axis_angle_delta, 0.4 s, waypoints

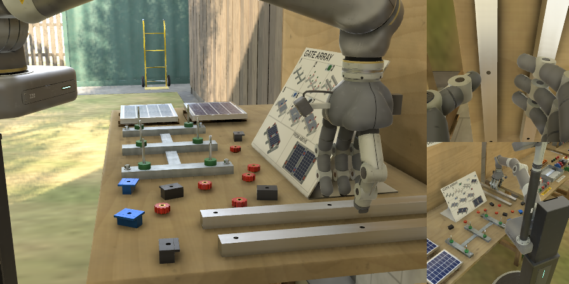R 804 -118 80, -1 0 -100, -40 92 1, 46, tips 0 -36 176, 30 33 178, 0 34 178, -30 34 178. Base. Camera 798 -891 348, -27 93 -25, 96 28 -1

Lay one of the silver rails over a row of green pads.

position: 1.7 -0.8 -0.6; rotation: -0.01 -0.22 0.97 2.8; gripper: 4.6; thumb: 0.0 0.0 0.0; index: 0.0 0.0 0.0; middle: 0.0 0.0 0.0; ring: 0.0 0.0 0.0
base: 0.0 0.0 0.0
